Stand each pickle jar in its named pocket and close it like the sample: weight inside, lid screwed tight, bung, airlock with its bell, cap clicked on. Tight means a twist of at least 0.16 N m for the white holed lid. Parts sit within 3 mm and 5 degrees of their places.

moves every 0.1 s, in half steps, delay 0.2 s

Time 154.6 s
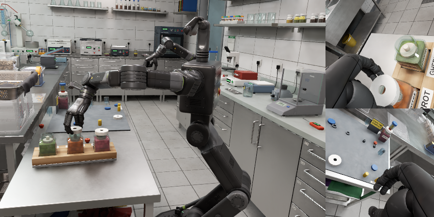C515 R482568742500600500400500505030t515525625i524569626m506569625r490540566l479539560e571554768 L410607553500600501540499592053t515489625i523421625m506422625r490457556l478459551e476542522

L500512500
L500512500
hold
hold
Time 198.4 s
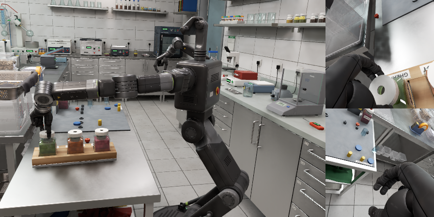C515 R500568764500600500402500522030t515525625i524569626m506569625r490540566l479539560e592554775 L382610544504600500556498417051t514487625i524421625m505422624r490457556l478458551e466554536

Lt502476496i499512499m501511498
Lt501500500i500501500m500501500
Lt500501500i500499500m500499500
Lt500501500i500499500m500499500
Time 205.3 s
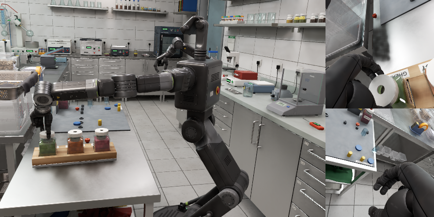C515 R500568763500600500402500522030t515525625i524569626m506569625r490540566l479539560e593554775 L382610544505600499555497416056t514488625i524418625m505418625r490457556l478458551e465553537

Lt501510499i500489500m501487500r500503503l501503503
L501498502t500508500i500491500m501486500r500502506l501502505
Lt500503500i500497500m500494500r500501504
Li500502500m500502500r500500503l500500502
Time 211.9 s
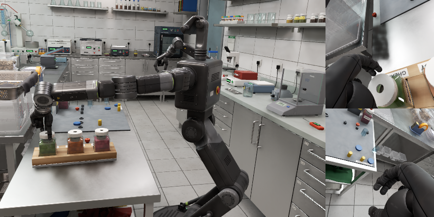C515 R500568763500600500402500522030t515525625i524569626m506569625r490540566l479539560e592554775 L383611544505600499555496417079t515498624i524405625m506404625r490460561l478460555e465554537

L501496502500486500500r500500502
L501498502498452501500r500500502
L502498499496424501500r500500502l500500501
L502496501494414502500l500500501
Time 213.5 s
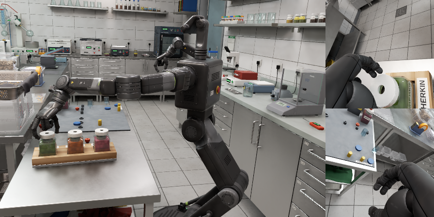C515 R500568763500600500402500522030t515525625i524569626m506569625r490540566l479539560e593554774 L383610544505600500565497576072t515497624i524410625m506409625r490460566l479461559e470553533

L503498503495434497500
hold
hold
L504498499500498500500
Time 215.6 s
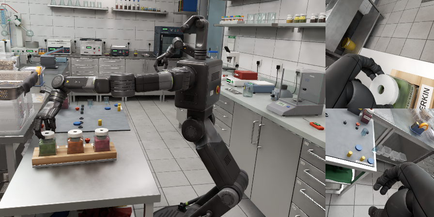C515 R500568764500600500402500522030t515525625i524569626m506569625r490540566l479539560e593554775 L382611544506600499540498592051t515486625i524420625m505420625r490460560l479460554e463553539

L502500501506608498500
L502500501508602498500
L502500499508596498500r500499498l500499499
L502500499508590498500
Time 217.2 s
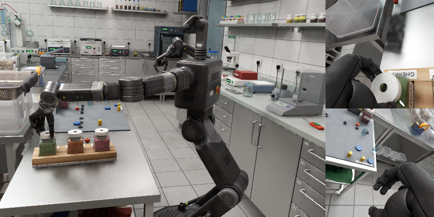C515 R500568763500600500402500522030t515525625i524569626m506569625r490540566l479539560e593554774 L382611543504600499576497435049t523485624i522419625m504424624r490457556l478458551e473555530

Lt501501500i500499500
Lt500501500i500498500m500498500
Lt501502500i500497500m500498500
Lt497509499i501491500m502490500r500502503l500501501
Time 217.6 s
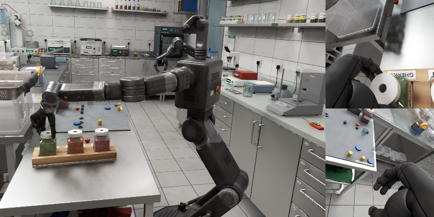C515 R500568763500600500402500522030t515525625i524569626m506569625r490540566l479539560e593554774 L383611544503600499577497436055t524488625i522417625m503421624r490457556l478458551e474555529

Lt494512499i501487500m502483500r500502506l501502505
L501490502t493509500i501491500m503483500r500500505l500501504
L501480502t495503500i501498500m502494500r500500503l500501503
L501462502t497500500i501502500m501503500r500500502l501502503
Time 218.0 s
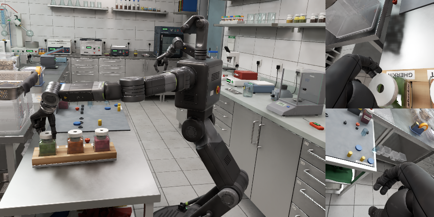C515 R500568763500600500402500522030t515525625i524569626m506569625r490540566l479539560e593554774 L383611544504600499576497435077t520498624i523405625m505407625r490459560l478460554e474555529

L501444502t498499500i501504500l501501503
L500448500m500503501r500500502
L501470502r500500502l500500502
L501492502
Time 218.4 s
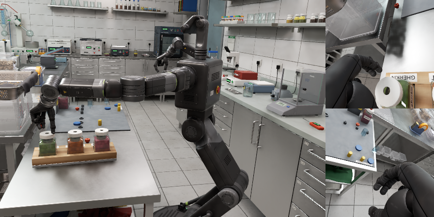C515 R500568763500600500402500522030t515525625i524569626m506569625r490540566l479539560e593554775 L383603544503600500576497435078t516499624i524407625m506407625r490459563l479461558e474554529

Lr500501502l500500501
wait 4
L499498502
hold
hold
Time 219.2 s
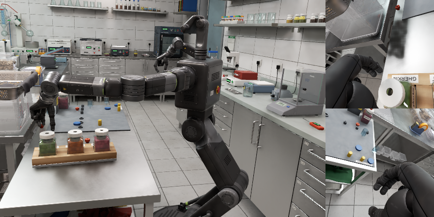C515 R500568763500600500402500522030t515525625i524569626m506569625r490540566l479539560e593554774 L383601544504600499576497435077t515499624i524408625m506407626r490460566l479461559e474553529

hold
L515496529500496500500t500496500i500504500m500503500
L528496558500492500500t500490500i500509500m500509500
L542498588501488502500t500487500i500512500m500512500
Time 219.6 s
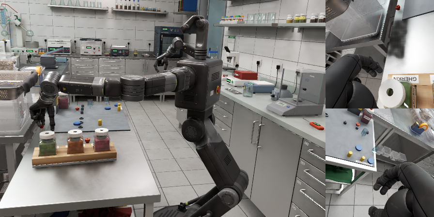C515 R500568763500600500402500522030t515525625i524569626m506569625r490540566l479539560e593554774 L382601544504600499576497436076t515499624i524408625m506407626r490460566l479461559e474553529

L548500602501484502500t500488500i500511500m500512500
L550504610501484502500t500495500i499503500m500502499
L547512607501484502500t501481497i499509499m500509498r500500498l500499498
L545536599501486502500t500499500i500502500m500503500r499500500l500499500
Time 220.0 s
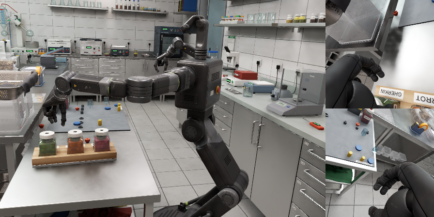C515 R500568763500600500402500522030t515525625i524569626m506569625r490540566l479539560e593554774 L391601561503600500582498443049t515485624i524422625m506421626r490460566l479461559e481554525

L543560593501488502500t500491499i500507499m500507499r500500499
L540572588501488502500t499507501i500498500m500499500r500500501l500500501
L540574588501488502500m500498501
L539574586502488499500m500497501
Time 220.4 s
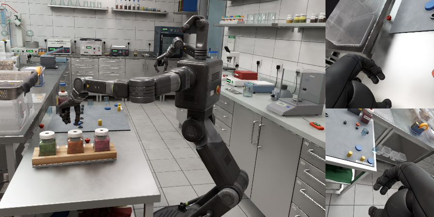C515 R500568763500600500402500522030t515525625i524569626m506569625r490540566l479539560e593554774 L400610580501600499587499450035t515476624i523427625m506426624r490460565l478460559e484554523

L538572584502488499500
L534566575501488502500
L527552561501490502500
L517532535e476504516
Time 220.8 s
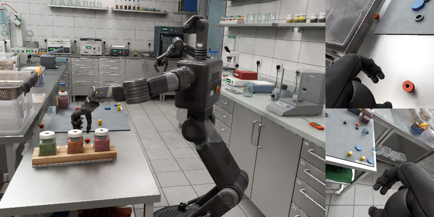C515 R500568764500600500402500522030t515525625i524569626m506569625r490540566l479539560e593554775 L408625597501600500591499458044t515482624i523424625m506423625r490460566l478461559e478556527

hold
hold
hold
hold
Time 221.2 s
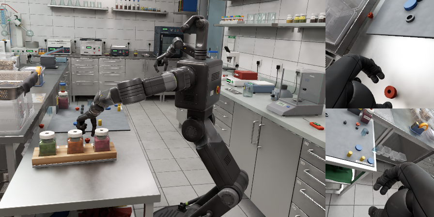C515 R500568764500600500402500522030t515525625i524569626m506569625r490540566l479539560e593554775 L410630603500600500592500461044t515482624i523424625m506423625r490460566l478461559e473557530

hold
hold
L498500499
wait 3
L499516502
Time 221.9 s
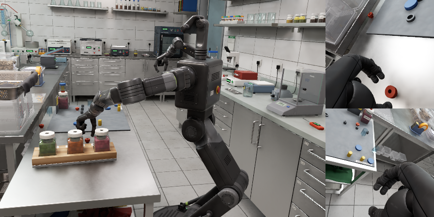C515 R500568764500600500402500522030t515525625i524569626m506569625r490540566l479539560e593554774 L410630603500600500592500461044t515482624i523424625m506423625r490460566l478461559e473557530

L497532503498502501500
L497538503
L496530501
L500518500
hold
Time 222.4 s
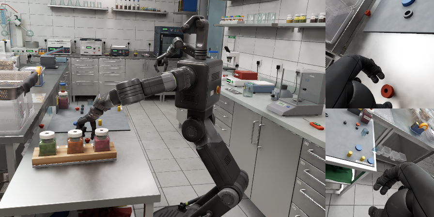C515 R500568764500600500402500522030t515525625i524569626m506569625r490540566l479539560e593554774 L410635603500600499592500460044t515482624i523424625m506423625r490460566l478461559e471558531

L500500500
hold
hold
hold
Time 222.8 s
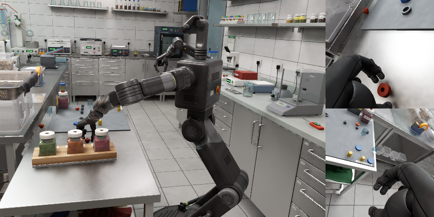C515 R500568764500600500402500522030t515525625i524569626m506569625r490540566l479539560e593554774 L410638604500600500592500460044t515482624i523424625m506423625r490460566l478461559e471559532

Lt500497500i500502500m500503500
Lt500494500i500504500m500505500
Lm500505500
Lt500496500i500504500m500505500
Lt500497500i500503500m500505500
Lt500497500i500503500m500505500
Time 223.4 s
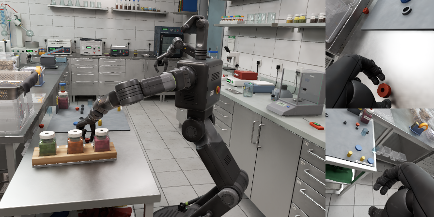C515 R500568764500600500402500522030t515525625i524569626m506569625r490540566l479539560e593554774 L410638604500600500592500460035t515478624i523427625m506428625r490460566l478461559e471559532

Lt500497500i500503500m500505500
Lt500496500i500503500m500505500
Lt500496500i500503500m500505500
Lt500496500i500503500m500505500
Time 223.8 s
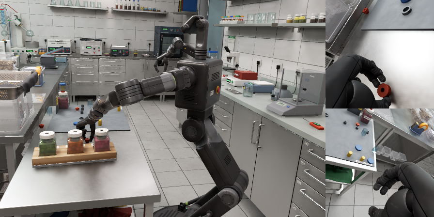C515 R500568764500600500402500522030t515525625i524569626m506569625r490540566l479539560e593554774 L410638604500600500592500460026t515474624i523432625m506435625r490460566l478461559e471559532

Lt500496500i500503500m500505500
Lt500501500i500503501m500500499
Li500503501
Li500505500
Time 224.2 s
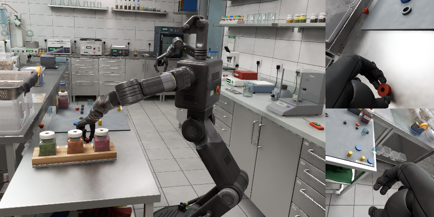C515 R500568764500600500402500522030t515525625i524569626m506569625r490540566l479539560e593554774 L410638604500600500592500460019t515471625i523436625m506439626r490460566l478461559e471559532

Li500507500
Lt500495499i500502499m500501500
Lt501490498i500502498m500503499r500500498l501500498
Lt501488497i499503498r500500497
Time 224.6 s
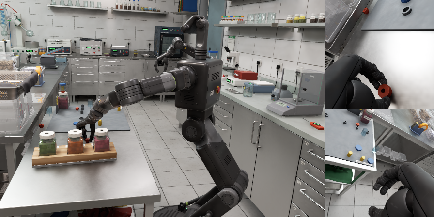C515 R500568764500600500402500522030t515525625i524569626m506569625r490540566l479539560e593554774 L409638604500600500592500460020t515473625i524440626m506438625r490460566l478461559e471559532

Lt501491498i499505498m500503499r500500497l501500497
Lt501494499r500500497
Lt501495499i499505499m500502500r500500497l500500498
Lr500500497l500500498
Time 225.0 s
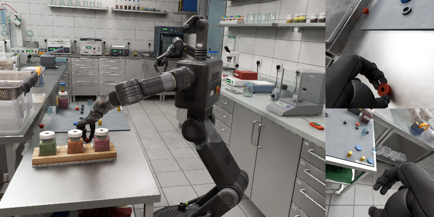C515 R500568764500600500402500522030t515525625i524569626m506569625r490540566l479539560e593554774 L410638604500600500592500460017t515470624i524438625m507439624r490460563l479461557e471559532

Lr500499498l500499498
hold
L500498500
L500494500r499499499
L500490500
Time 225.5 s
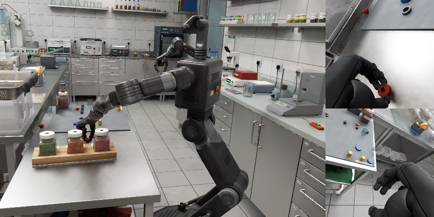C515 R500568764500600500402500522030t515525625i524569626m506569625r490540566l479539560e593554774 L410638604500600500592500460017t515471624i524438626m507440625r491459559l479460554e471559532

L500482500
L500476500
L500468500
L500466500
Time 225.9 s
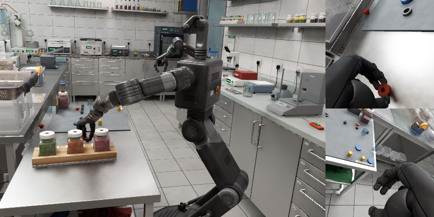C515 R500568764500600500402500522030t515525625i524569626m506569625r490540566l479539560e593554774 L410636604500600500592500460017t515471624i524438626m507440625r490459559l479459554e471559532

L500474500
L500488500
hold
hold
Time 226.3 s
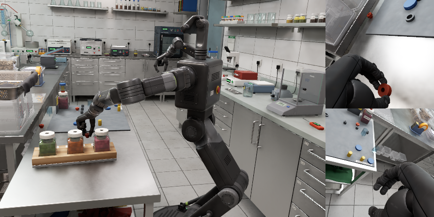C515 R500568764500600500402500522030t515525625i524569626m506569625r490540566l479539560e593554774 L410630603500600500592500460017t515471624i524438626m507440625r490459559l479459554e473558530

L490480480
L481458458500502500500
L469436434500506500500
L466430423500508500500
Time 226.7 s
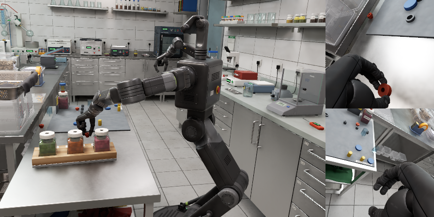C515 R500568764500600500402500522030t515525625i524569626m506569625r490540566l479539560e593554774 L409629603500600499592500460017t515471624i524438626m507440625r490459559l479459554e473557530

L461428414499508502500
L460432410499506502500
L457436409498506501500
L457442407498508501500
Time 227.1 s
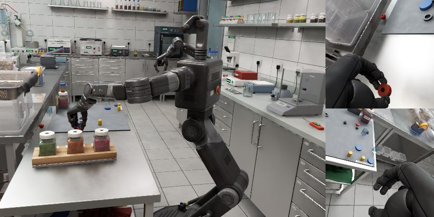C515 R500568763500600500402500522030t515525625i524569626m506569625r490540566l479539560e593554774 L402616588499600499590500456017t515471624i524438626m507440625r490459559l479459554e481555525

L454446405498510501500t501493498m500503498r500499499l500500499
L456452403498508501500t501492498l500499498
L452460400499508502500i499505498r500499498
L452472400499508502500r500499498
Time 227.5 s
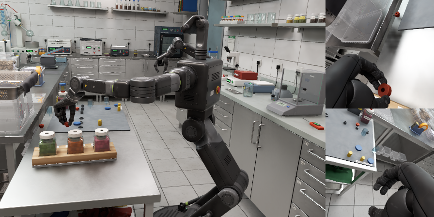C515 R500568763500600500402500522030t515525625i524569626m506569625r490540566l479539560e593554774 L395606572499600499588501452017t515471624i524438626m507440625r490459559l479459554e484554523

L457484409499508502500l500500499
L466492425498506501500
L481502458498504501500
L491510484
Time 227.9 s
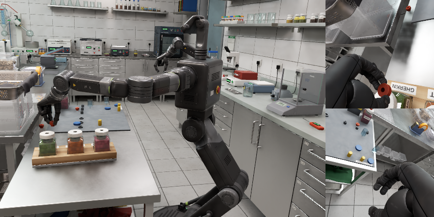C515 R500568763500600500402500522030t515525625i524569626m506569625r490540566l479539560e593554774 L384599550497600499585502447017t515471624i523438625m507440624r490457557l478458552e481554525

L498512501t501493498i500505499m499502499
L501510502t501494499i500504500m499501500r500500501l501500501
hold
Lt501495499i499504499
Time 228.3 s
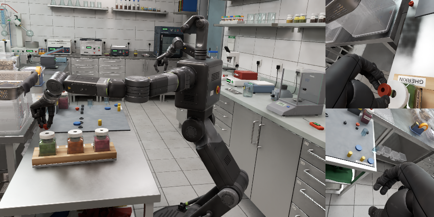C515 R500568763500600500402500522030t515525625i524569626m506569625r490540566l479539560e593554774 L382601544497600498584501445017t515471624i524438625m506440624r490457556l478459551e479554526

Li499505498r500501501l500500501
hold
hold
hold
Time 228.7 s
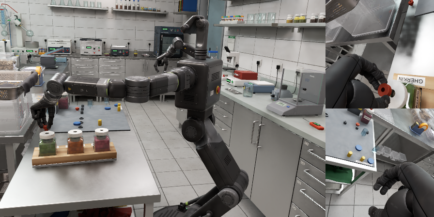C515 R500568763500600500402500522030t515525625i524569626m506569625r490540566l479539560e593554774 L382601544497600498584501445017t515471624i524438626m506440625r490458558l478459552e479554526

hold
L501496504
hold
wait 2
L503506503487500506500
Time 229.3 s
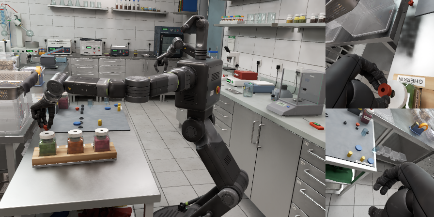C515 R500568763500600500402500522030t515525625i524569626m506569625r490540566l479539560e593554774 L382601544497600498584501445017t515471624i524438626m506440624r490458558l478459553e479554526

L506512506475500514500
L507514510466500519500
L508510512467500521500
L506506513470502520500
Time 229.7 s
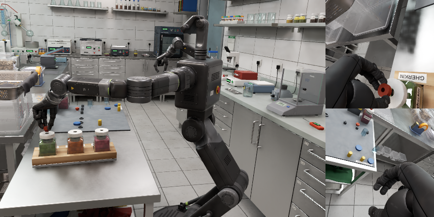C515 R500568763500600500402500522030t515525625i524569626m506569625r490540566l479539560e593554774 L382603544491599487584500445017t515471624i524438626m506440624r490458558l478459553e481554525

L505504509477502515500
L504502507
hold
L501500504
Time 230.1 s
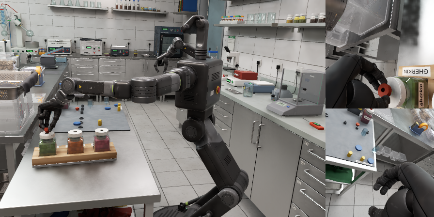C515 R500568763500600500402500522030t515525625i524569626m506569625r490540566l479539560e593554774 L383604546479593470583500445017t515471624i524438626m506440624r490458558l478459553e485553522

L501500504
L499500502507500496500
L498500499514500491500
L496500493523500485500
